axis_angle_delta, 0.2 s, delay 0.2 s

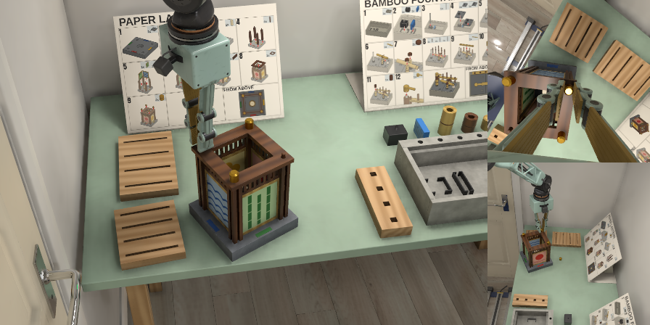R 713 -420 230, 0 -1 -100, 43 -90 1, 18. Base. Camera 774 563 1019, -11 -74 -66, -99 16 -1

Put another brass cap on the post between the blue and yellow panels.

position: 0.0 0.0 -0.3; rotation: -0.56 -0.83 -0.01 0.1; gripper: 3.1
base: 0.0 0.0 0.0
